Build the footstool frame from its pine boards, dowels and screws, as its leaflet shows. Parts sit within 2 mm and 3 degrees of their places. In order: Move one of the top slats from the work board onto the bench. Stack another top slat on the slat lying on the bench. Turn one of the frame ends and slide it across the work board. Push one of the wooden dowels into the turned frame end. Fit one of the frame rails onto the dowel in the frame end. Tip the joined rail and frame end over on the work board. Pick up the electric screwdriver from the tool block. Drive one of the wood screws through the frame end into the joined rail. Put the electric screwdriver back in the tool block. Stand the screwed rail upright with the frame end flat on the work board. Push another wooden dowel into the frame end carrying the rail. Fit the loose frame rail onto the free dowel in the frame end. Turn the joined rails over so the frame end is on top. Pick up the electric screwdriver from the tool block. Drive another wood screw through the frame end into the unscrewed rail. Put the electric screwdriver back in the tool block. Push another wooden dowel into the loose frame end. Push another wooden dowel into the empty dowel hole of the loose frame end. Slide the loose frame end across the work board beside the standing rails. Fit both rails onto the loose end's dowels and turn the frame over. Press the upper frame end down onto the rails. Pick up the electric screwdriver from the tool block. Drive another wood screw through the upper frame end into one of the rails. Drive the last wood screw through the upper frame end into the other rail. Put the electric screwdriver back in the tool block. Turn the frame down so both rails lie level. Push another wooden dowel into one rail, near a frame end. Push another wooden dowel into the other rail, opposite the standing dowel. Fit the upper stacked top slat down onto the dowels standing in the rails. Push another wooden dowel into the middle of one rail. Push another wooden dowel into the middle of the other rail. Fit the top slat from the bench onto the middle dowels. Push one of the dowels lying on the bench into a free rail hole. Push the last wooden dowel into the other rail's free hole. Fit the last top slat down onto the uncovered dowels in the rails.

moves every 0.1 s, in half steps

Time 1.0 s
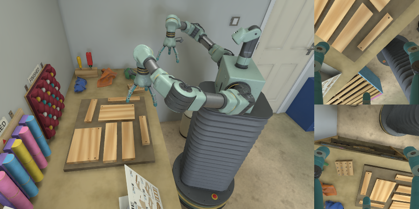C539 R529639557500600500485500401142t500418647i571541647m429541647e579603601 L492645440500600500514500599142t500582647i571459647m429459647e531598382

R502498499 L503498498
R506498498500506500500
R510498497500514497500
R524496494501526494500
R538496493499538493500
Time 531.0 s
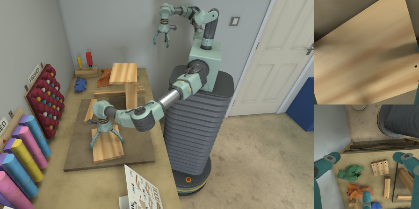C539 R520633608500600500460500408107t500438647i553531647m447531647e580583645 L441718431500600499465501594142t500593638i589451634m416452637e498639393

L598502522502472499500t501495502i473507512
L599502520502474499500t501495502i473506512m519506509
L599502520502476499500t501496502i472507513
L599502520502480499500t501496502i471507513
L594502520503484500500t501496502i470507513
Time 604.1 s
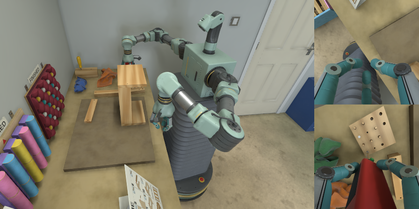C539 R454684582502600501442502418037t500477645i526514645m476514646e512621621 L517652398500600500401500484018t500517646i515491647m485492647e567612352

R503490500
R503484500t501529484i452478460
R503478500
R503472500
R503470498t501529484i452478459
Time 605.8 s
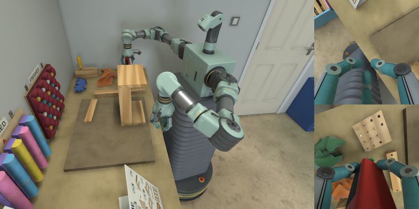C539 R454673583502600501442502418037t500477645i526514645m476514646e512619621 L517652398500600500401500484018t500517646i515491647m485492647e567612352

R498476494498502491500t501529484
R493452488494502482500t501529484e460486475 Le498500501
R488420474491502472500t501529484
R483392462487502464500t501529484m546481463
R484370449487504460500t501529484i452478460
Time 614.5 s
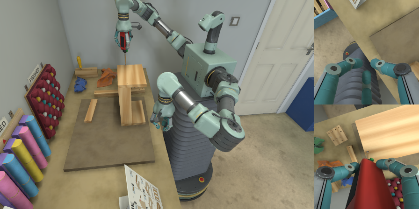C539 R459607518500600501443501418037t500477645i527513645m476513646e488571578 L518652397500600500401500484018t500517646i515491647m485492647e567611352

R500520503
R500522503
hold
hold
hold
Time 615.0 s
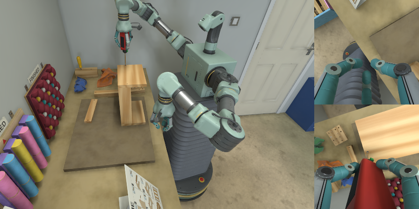C539 R459607518500600501443501418037t500477645i527513645m476513646e488571578 L518652397500600500401500484018t500517646i515491647m485492647e567611352

R498520504
R500522503
hold
hold
hold
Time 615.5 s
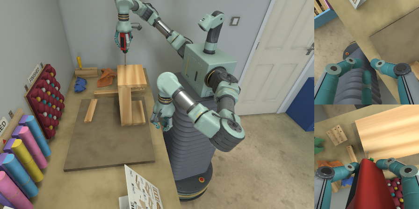C539 R459608518500600501443501418037t500477645i527513645m476513646e488571578 L518652397500600500401500484018t500517646i515491647m485492647e567611352

R498522504
hold
R500522503
hold
R500522503
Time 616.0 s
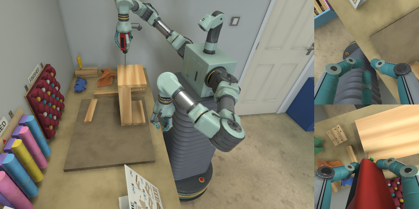C539 R459608518500600501443500418037t500477645i527513645m476513646e487572578 L518652397500600500401500484018t500517646i515491647m485492647e567611352

hold
hold
R500522503
R500522503499504496500
hold
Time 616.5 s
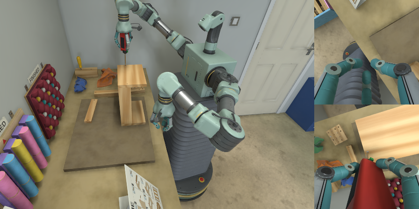C539 R459608518500600501444500417037t500477645i528512645m477514645e487572578 L518652397500600500401500484018t500517646i515491647m485492647e567611352

hold
R500504503
R500486503
R500464503
R502446506498504497500
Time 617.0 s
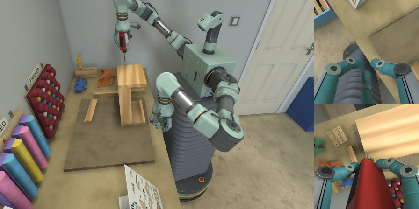C539 R458606518502600501443502418037t500477645i527513645m476514646e488571577 L517653397500600500401500484018t500517646i515491647m485492647e567612352

R502448516498506497500
R502470529495510494500
R498510547494512492500
R497544565494512492500t500531479m544480464
R499580584495510491500
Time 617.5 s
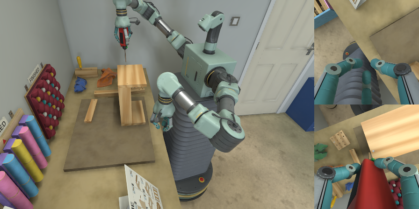C539 R458605526507600497437502422034t500480644i527509645m476511645e490570582 L518652397500600500401500484018t500517646i515491647m485492647e568611352

R505600598497508492500
R513612604496506495500
R519614606498504497500i455483466
R524612606
R524612603
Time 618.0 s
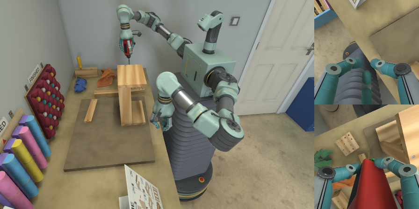C539 R461631549510599494434503425034t500480644i527509645m477511645e496590604 L517652398500600500401500484018t500517646i515491647m485492647e568611352

R526612602501498502500
R527612603502496503500
R530610604504494505500
R533608604505494506500t500530480i454484466m544481464
R533606601505492506500
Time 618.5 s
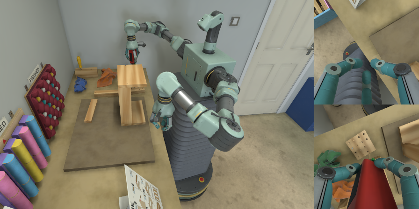C539 R466654570508600496436502423034t500480644i527509645m477511645e511609620 L517652398500600500401500484018t500517646i515491647m485492647e568611352

R532602597506492505500
R530590581506492505500
R525572564505494506500
R517554538
R509538518501498502500t500529481i453484465m545481463
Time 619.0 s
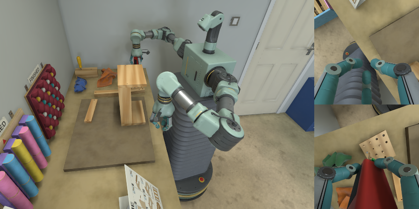C539 R471675588504600500440502420034t500480644i527509645m477511645e526621628 L517652398500600500401500484018t500517646i515491647m485492647e567611352

R505520504
hold
R503498498
hold
hold
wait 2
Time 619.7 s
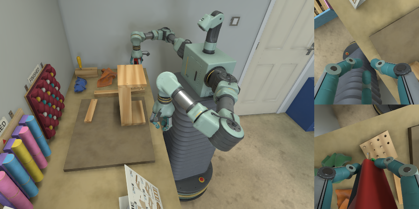C539 R471678588504600500441503420034t500480644i527509645m477512645e527621628 L517652398500600500401500484018t500517646i515491647m485492647e567611352

R503492498t500528482i453484464m546481462
R502492496
hold
R503494498
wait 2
R496502501504500502500
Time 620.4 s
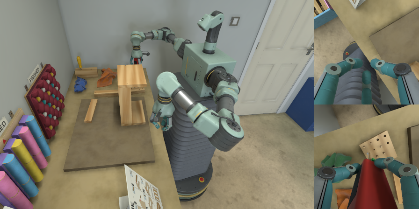C539 R471677588504600500441503420034t500480644i527509645m477512645e527621628 L517652398500600500401500484018t500517646i515491647m485492647e567611352

R488510501505500504500
R487516503507500502500t500527483i452484463m547481461
R491516502
R496514501
R500514500501500502500
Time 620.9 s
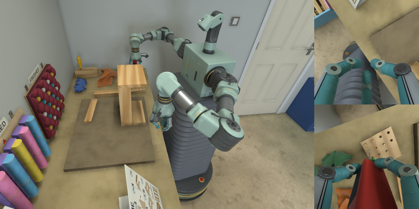C539 R469681589503600504440505420034t500480644i527509645m477512645e525620627 L517652398500600500401500484018t500517646i515491647m485492647e567611352

hold
hold
R503496498
hold
Rt500526484i451485463m547481460
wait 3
R502498499
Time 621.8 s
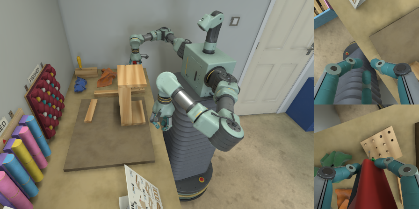C539 R469683589503600504440505420034t500480644i527509645m477512645e525620627 L517652398500600500401500484018t500517646i515491647m485492647e567611352

R502502499
R504506499
R504506499
R504508499t500525485m547482461
R503510500
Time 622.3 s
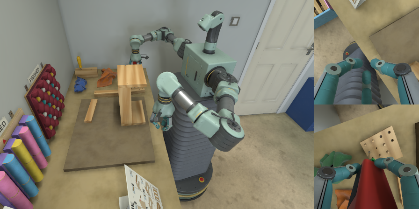C539 R469684588502600504440505420034t500480644i527509645m477512645e524620627 L517652398500600500401500484018t500517646i515491647m485492647e567611352

hold
hold
Rt500525486i452487465m548482460
hold
hold
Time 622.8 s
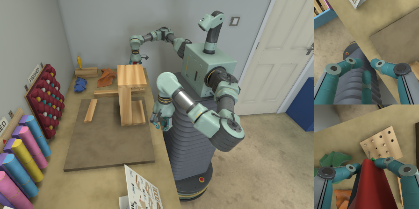C539 R469684588503600504441505420034t500480644i527509645m477512645e524620627 L517653398500600500401500484018t500517646i515491647m485492647e567612352

R503498500t500524486m547483461
R503490500
R503484500i451486464m547483462
R503478500
R503474500
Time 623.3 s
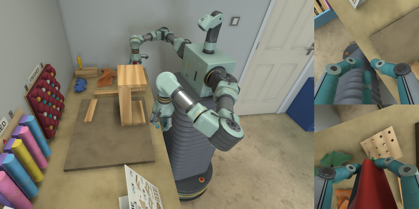C539 R469683589503600504440505420034t500480644i527509645m477512645e524620627 L517652398500600500401500484018t500517646i515491647m485492647e567611352

R504470499
R503468498
R503464498
R502466499
R502466499t500523487i451487464m548483461
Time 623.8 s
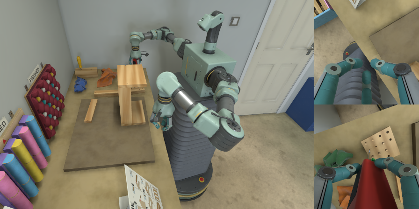C539 R469677589503600504440505420034t500480644i527509645m477512645e525620627 L517652398500600500401500484018t500517646i515491647m485492647e567611352

R502470499
R503474498
Ri451488464m547484462
hold
hold
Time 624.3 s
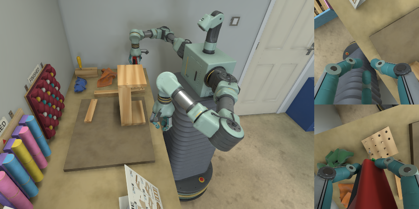C539 R469673588503600504440505420034t500480644i527510645m477512645e524619627 L517652398500600500401500484018t500517646i515491647m485492647e567611352

hold
hold
Rt500522488m547484463
R504496499
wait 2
R503478490
R502460476500502503500
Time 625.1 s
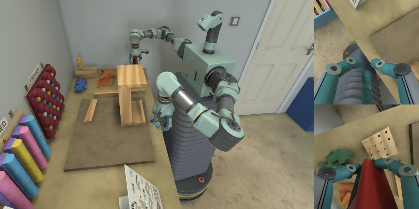C539 R469673588503600504440505420034t500480644i527510645m477512645e524619627 L517652398500600500401500484018t500517646i515491647m485492647e567611352

R500432454499502506500
R501412439499504508500t500521488i451488464m547485462
R500392422497506510500
R499382414497508510500
R500378406496506508500
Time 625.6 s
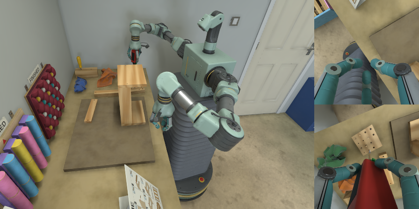C539 R468652573496600503437500422034t500480644i527510645m477513645e516613623 L517652398500600500401500484018t500517646i515491647m485492647e567611352

R500378406496506508500
R501378403496506508500e433420443
R501380403498506507500e435414436
R501380400498506507500e439408428
R502384398498504507500
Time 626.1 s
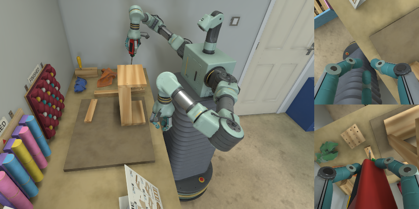C539 R467626552491600501434495425034t500480644i527510645m477513645e502596611 L517652398500600500401500484018t500517646i515491647m485492647e567611352

R502386395498504507500
R502390392498504507500
R502392392
R503394389498502504500
R503398386498502504500
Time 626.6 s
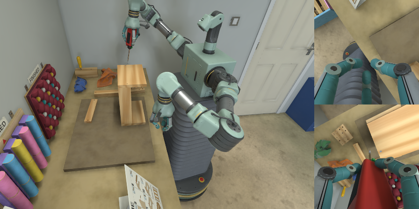C539 R467603528487599500432492427034t500480644i527510645m477513645e492577591 L517652398500600500401500484018t500517646i515491647m485492647e567611352

R505402382
R505408379
R504414375500498500500
R505424369500496497500
R507436365501494494500
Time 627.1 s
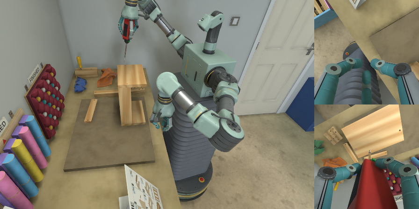C539 R467584500488599501433492426034t500480644i527510645m477513645e491559563 L517652398500600500401500484018t500517646i515491647m485492647e568611352

R509454364502492493500
R509474364503490490500m547485463
R510502376503488488500
R511528390503488485500t500520489
R509554417503488485500
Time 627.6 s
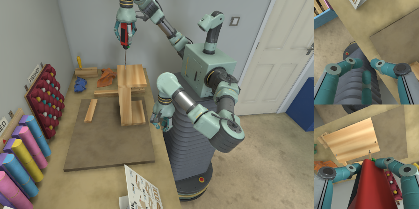C539 R469583471497600503439501421034t500480644i527510645m477513645e493554532 L517653397500600500401500484018t500517646i515491647m485492647e568611352

R509566440503488485500
R505564468501492489500
R506552488
R503528500499498498500
R505510504
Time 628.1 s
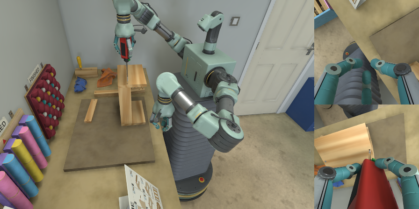C539 R470595464503600505443506418034t500480644i527510645m477513645e487562525 L517653397500600500401500484018t500517646i515491647m485492647e567611352

hold
hold
hold
hold
hold
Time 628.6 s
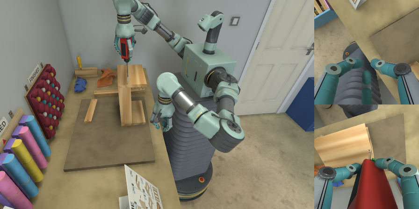C539 R470595464503600505443506418034t500480644i527510645m477513645e487562525 L517653397500600500401500484018t500517646i515491647m485492647e568611352

R501498507
R500498510
hold
R502496509
hold
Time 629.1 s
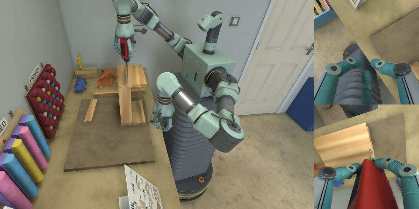C539 R470596465503600505443506418034t500480644i527510645m477513645e487562526 L517653397500600500401500484018t500517646i515491647m485492647e568611352

R504496505
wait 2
R501500504
R500506503
R498510504
R500510503
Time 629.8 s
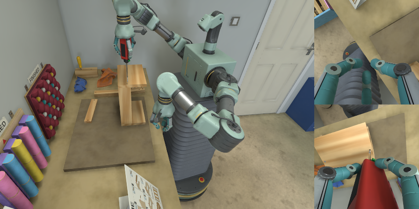C539 R470597465503600505443506418034t500480644i527510645m477513645e486563526 L517653397500600500401500484018t500517646i515491647m485492647e568611352

R501510504t499520489
R502510503t499520489
R502510503t499520489
R502508503t499520489
R502508503t499520489
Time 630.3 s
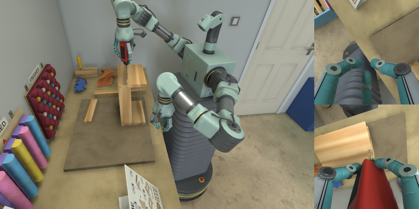C539 R469600465503600505443506418034t500480644i527510645m477513645e484565527 L517653397500600500401500484018t500517646i515491647m485492647e568611352

R502508503t499520489
R502510503t499520489
R504510505t499520489
R504510505t499520489
R504510505t499520489
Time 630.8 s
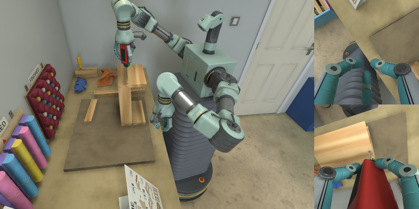C539 R470603465503600505443506418034t500480644i527510645m477513645e483568527 L517653397500600500401500484018t500517646i515491647m485492647e568611352

R502508503t499520489
R502506503t499520489
R502502503t499520489
Rt499520489
Rt499520489
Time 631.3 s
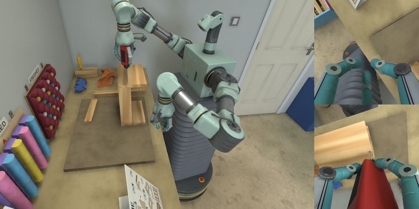C539 R470604465503600505443505418034t500480644i527510645m477513645e482569528 L517653397500600500401500484018t500517646i515491647m485492647e568611352

Rt499520489
R502496503t499520489
Rt499520489
Rt499520489
Rt499520489
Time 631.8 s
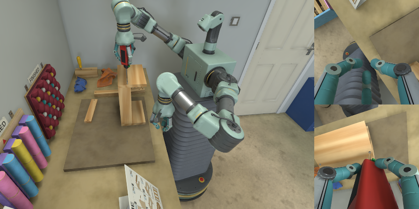C539 R469604465503600505443506418034t500480644i527510645m477513645e482569527 L517653397500600500401500484018t500517646i515491647m485492647e568611352

Rt499520489
Rt499520489
Rt499520489
R502500506t499520489
R502506506t499520489
R501512504t499520489
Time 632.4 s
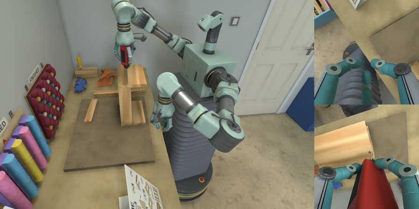C539 R470604465503600504443505418034t500480644i527510645m477513645e482569528 L517652397500600500401500484018t500517646i515491647m485492647e568611352

R502516503t499520489
R500520503t499520489
R500520503t499520489
R498522501t500531479i456480467m542476465
R498522501
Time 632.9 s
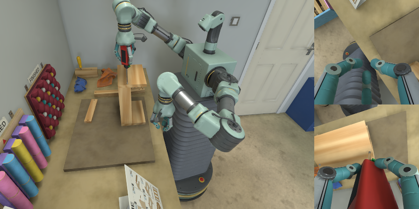C539 R470605465502600504443504418033t500480644i527509645m476512645e481569528 L518652397500600500401500484018t500517646i515491647m485492647e567611352

hold
R500522503
hold
R500522503
hold
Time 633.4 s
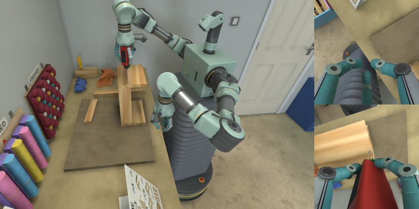C539 R470605465502600504443504418033t500480644i527509645m476511645e481570528 L518653397500600500401500484018t500517646i515491647m485492647e567612352

R501522502
hold
R501522502
hold
hold
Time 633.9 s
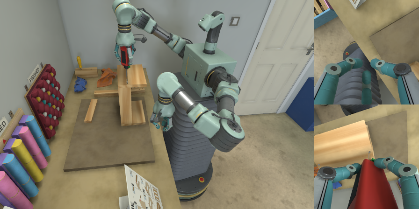C539 R470606465502600504443504418033t500480644i527509645m476511645e481570528 L518652397500600500401500484018t500517646i515491647m485492647e567611352

hold
R500522503
hold
hold
hold
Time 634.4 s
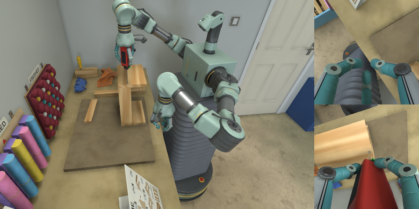C539 R470606465502600504443504418033t500480644i527508645m477511645e481570528 L518652397500600500401500484018t500517646i515491647m485492647e567611352

R501520502
R501522502
hold
hold
hold
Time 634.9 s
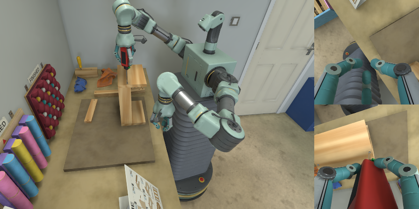C539 R470607465502600504443504418033t500480644i527508645m477511645e481571528 L518652397500600500401500484018t500517646i515491647m485492647e567611352

R501522502
hold
hold
R500522503
hold
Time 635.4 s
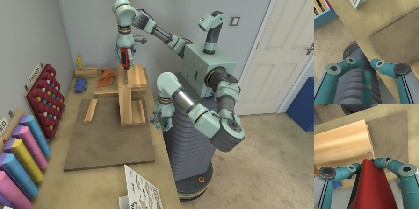C539 R470607465502600504443504418033t500480644i527508645m477511645e480571528 L518652397500600500401500484018t500517646i515491647m485492647e567611352

hold
R501522502
hold
R501522502
hold
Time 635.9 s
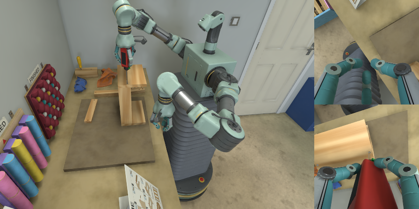C539 R470607465502600504444504418033t500480644i527508645m477512645e480571528 L518652397500600500401500484018t500517646i515491647m485492647e567611352

R501522502
hold
R500522503
R500522503
hold
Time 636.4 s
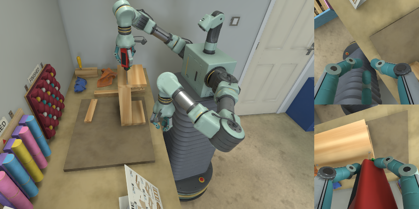C539 R470608465501600504444504417033t500480644i527508645m477512645e480571528 L518652397500600500401500484018t500517646i515491647m485492647e567611352

R501522502
R501522502
R501524502
hold
hold
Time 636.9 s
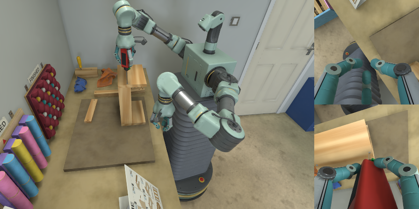C539 R469608465501600504444504417033t500480644i528507645m477513645e480572528 L518652397500600500401500484018t500517646i515491647m485492647e567611352

hold
R501522502
hold
hold
hold
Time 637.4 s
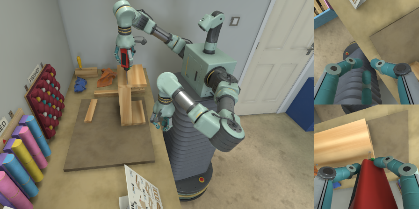C539 R469608465501600504444504417033t500481644i528507645m478513645e480571528 L518652397500600500401500484018t500517646i515491647m485492647e567611352

R501504502
R501486502
R501462502499506496500
R501438507497506500500
R500418530492508509500
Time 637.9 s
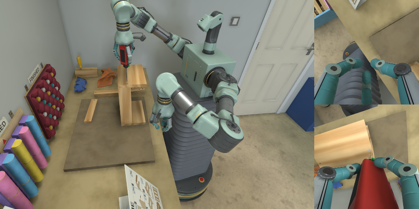C539 R469602465502600504442505419033t500480644i528508645m477512645e482568527 L517653397500600500401500484018t500517646i515491647m485492647e568611352

R499416557486510518500
R495424595481510528500
R494438623477510533500
R497460646477508533500
R503480654478510530500
